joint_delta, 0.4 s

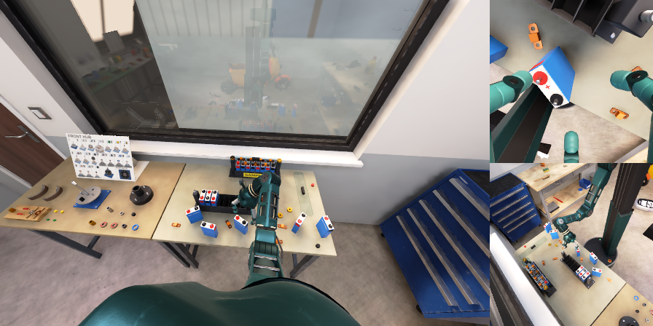R joints -25 25 83 47 -110 106, 414 249 1001, -13 1 -99, 47 -88 -7, 94, tips 0 -55 153, 48 28 152, -48 28 153. Torso joints 835. Base. Head 34 46. Camera 97 46 1731, 57 39 -72, 56 -83 0

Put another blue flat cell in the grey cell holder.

R485513477512502523501t500500500i500500500m499500500 B500500500
